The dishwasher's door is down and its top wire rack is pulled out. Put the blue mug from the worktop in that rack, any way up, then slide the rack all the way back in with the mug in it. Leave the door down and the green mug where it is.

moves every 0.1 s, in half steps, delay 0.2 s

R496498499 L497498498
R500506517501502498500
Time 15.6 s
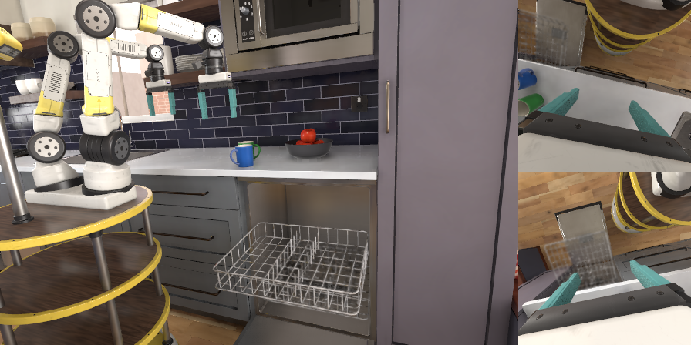C513 R461512537500600500408500538110e384431495 L383506621500600500408500539110e311433570

R505518544501504498500
R508528569504508498500 L497500500
R513536590506512495500
R515540596509516494500
R516540599510518493500
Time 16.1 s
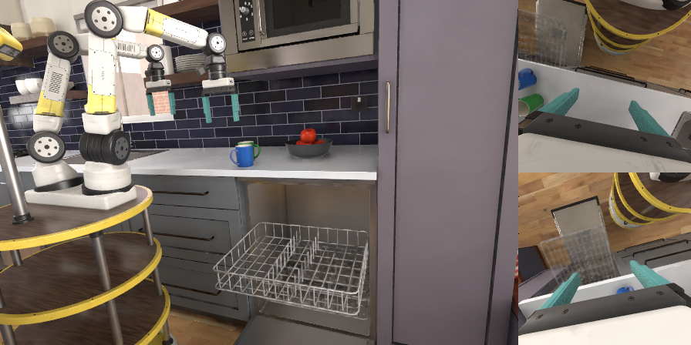C513 R463519555502600503411501545110e387430507 L383506621500600500408500539110e311433570

R517542598510518493500
R517542598510518493500
R520542597510518493500
R520542597510518493500
R519542594510516493500
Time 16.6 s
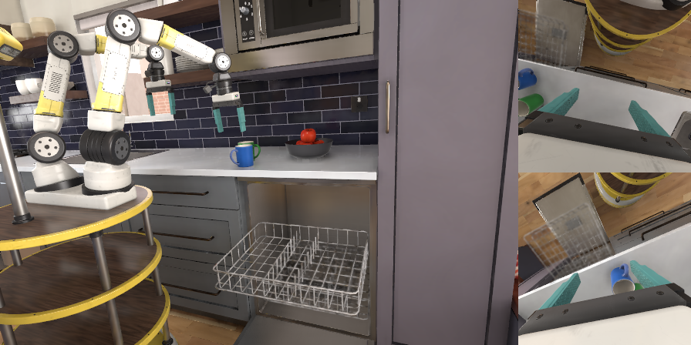C513 R468530579508599510419501559110e390433531 L383506621500600500408500539110e311433570

R520540590510514493500e512528581
R513532572508510496500
R508522549504506498500
R505510524
hold
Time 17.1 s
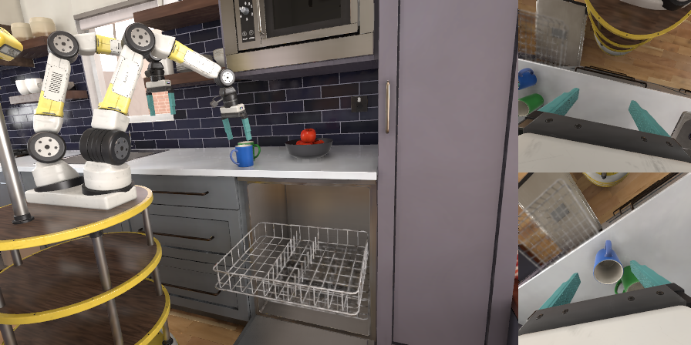C513 R473541602514598515427500568110e393440549 L383506621500600500408500539110e311433570

hold
hold
R497498500
hold
hold
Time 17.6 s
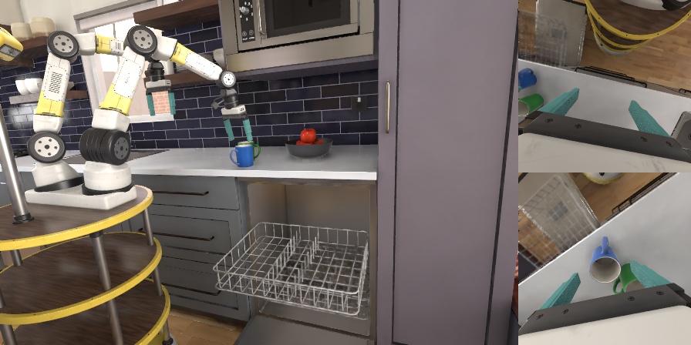C513 R473541602514598515426500568110e394440550 L383506621500600500408500539110e311433570

R495496496
hold
hold
R497500500
R502516504496500502500
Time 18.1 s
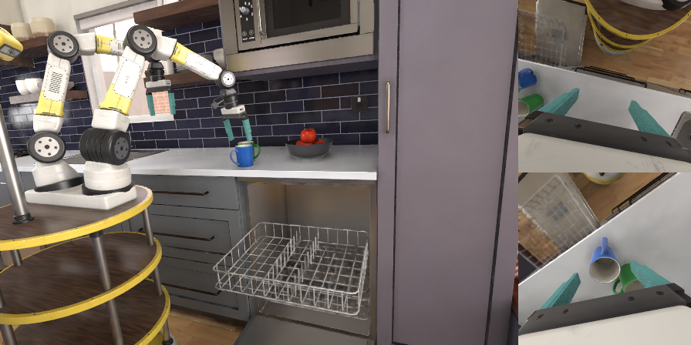C513 R473541602514598515426500568110e394440550 L383506621500600500408500539110e311433570

R507538508492500507500
R507560508489500512500
R506572505485500514500
R505568504485500514500
R500556503489500512500
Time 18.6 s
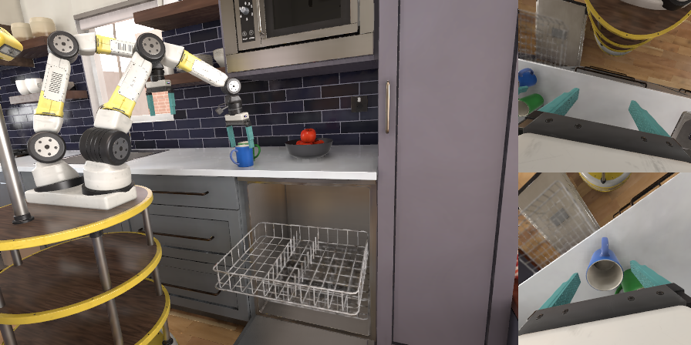C513 R475553604506600506426500568110e400448561 L383506621500600500408500539110e311433570

R499536502492500507500
R499520502
R500508500
hold
hold
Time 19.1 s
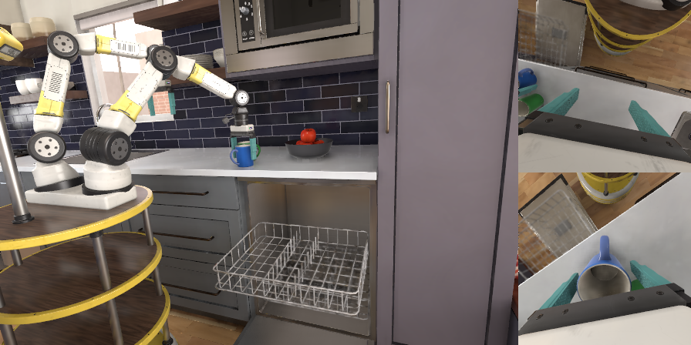C513 R476563605500600500426500568110e405456568 L383506621500600500408500539110e311433570

hold
R497498500500500500460
R497498500500500500460
R497498498500500500460
hold
R498498499500500500464
hold
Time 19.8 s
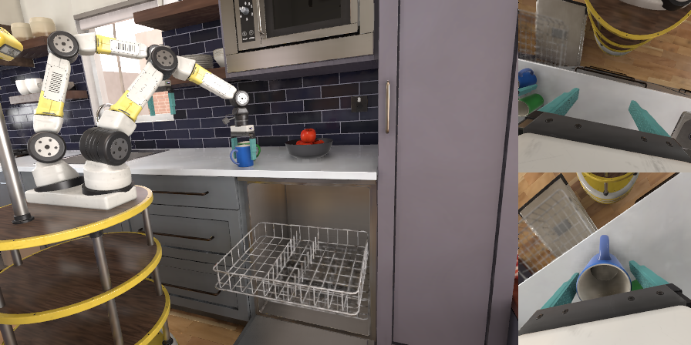C513 R476563605500600500426500568084e405456568 L383506621500600500408500539110e311433570

hold
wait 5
R496472495
R494446485
R487438458
R480446427500498500500e474456451
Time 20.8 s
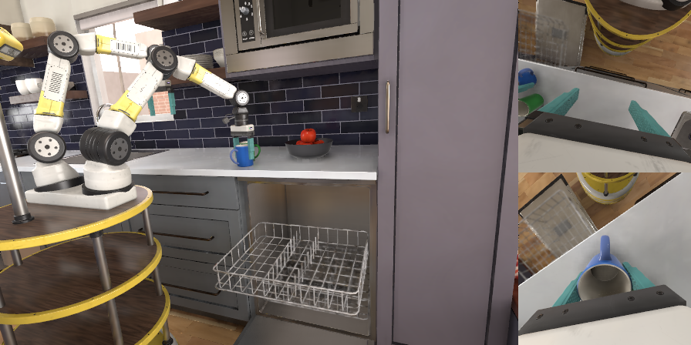C513 R476560604500600500426500568079e404453565 L383506621500600500408500539110e311433570

R478468409500496500500e476456445
R476494402500494500500e486464445
R478512399500492500500
R482522401500492500500
R486534405499492502500
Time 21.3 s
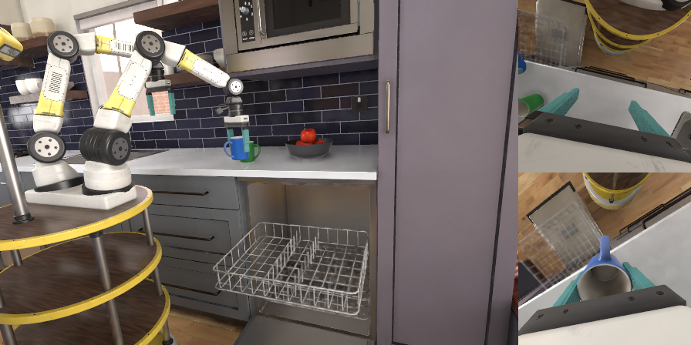C513 R471552582500600501424500565079e399441549 L383506621500600500408500539110e311433570

R489546412499490502500
R494558418498490499500
R497566428498490499500
R501576438500490500500
R506584445500492500500
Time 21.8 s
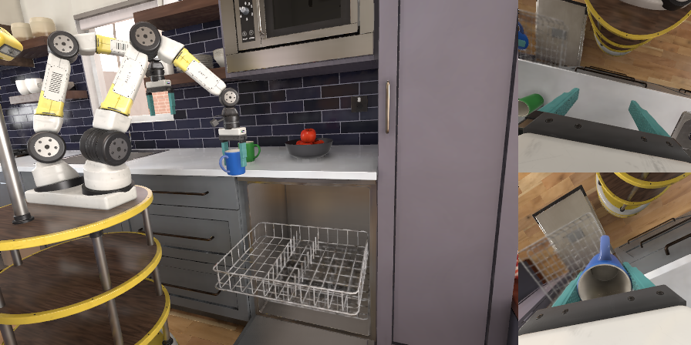C513 R469566558500600500418500558079e404441542 L383506621500600500408500539110e311433570

R510588453500492500500
R510588460500492500500
R510588463500492497500
R512590464500492497500e570556503
R511592466500492500500e572564497
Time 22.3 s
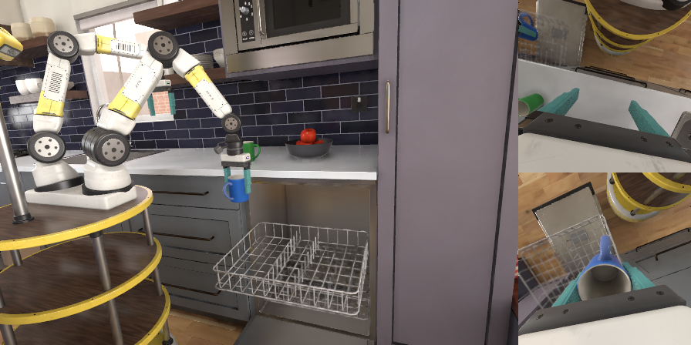C513 R471591545500600500414500551079e422452543 L383506621500600500408500539110e311433570

R510592467500492500500e572566487
R509592472501492498500e569570482
R507594478501492498500e566574479
R504596481500492500500
R504596485500492500500
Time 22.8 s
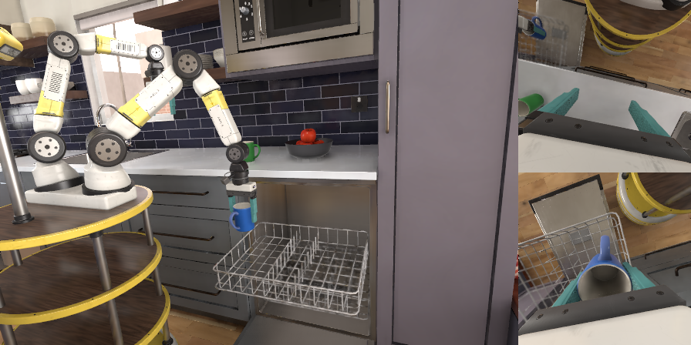C513 R475618536500600500410500544079e442471539 L383506621500600500408500539110e311433570

R502596491
R501596496501496498500
R498590499
R498578499
R498552499
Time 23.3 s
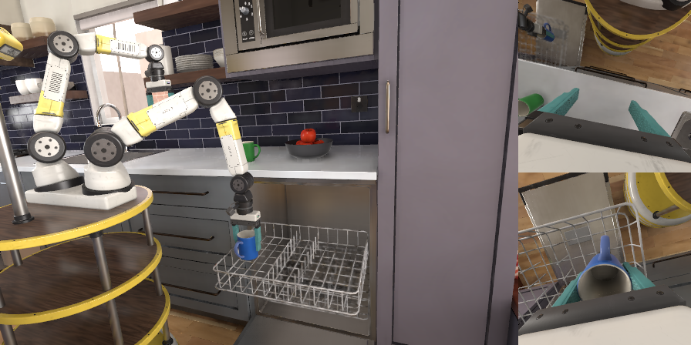C513 R476646533500600500408500539079e455495534 L383506621500600500408500539110e311433570

R498530499
R498510499
R497500500
hold
hold
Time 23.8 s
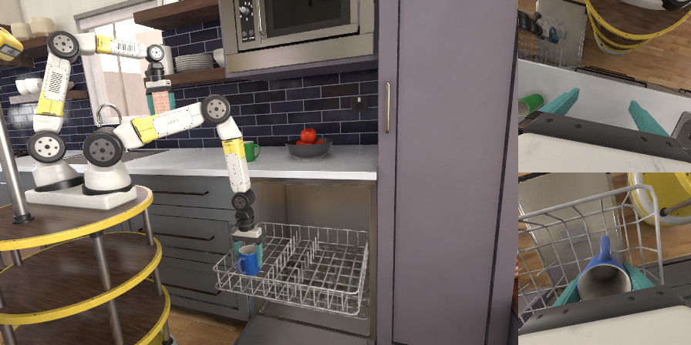C513 R476658533500600500408500539079e458503532 L383506621500600500408500539110e311433570

R497498500
R499502502
R499506502
R499506502
R500506500
R498506499
